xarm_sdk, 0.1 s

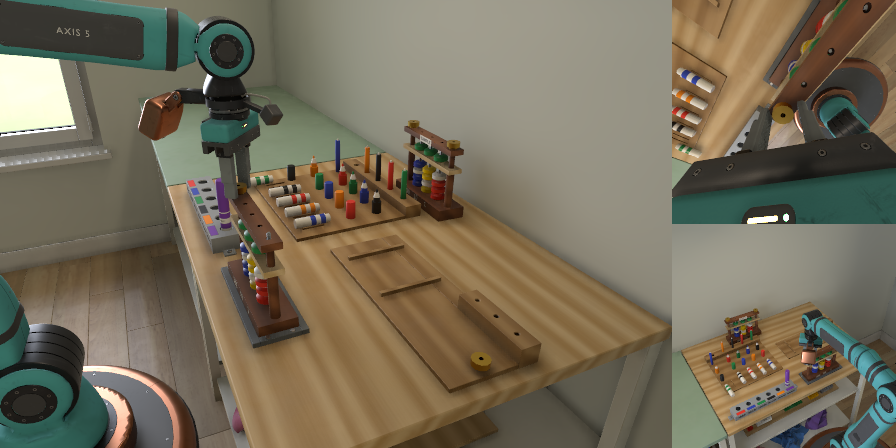R 429 -93 938, 0 0 -100, -78 -63 0, 37. Base. Camera 135 -838 1258, 49 74 -45, 83 -56 -1
arm.set_servo_cartesian([429.2, -93.0, 937.7, -179.8, 0.0, -51.3])
arm.set_gripper_position(289)
base.move(0.0, 0.0, 0.0)

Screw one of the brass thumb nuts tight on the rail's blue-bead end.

arm.set_servo_cartesian([430.2, -93.1, 937.7, -179.9, 0.1, -41.3])
arm.set_gripper_position(3)
base.move(-0.1, 0.2, 0.0)
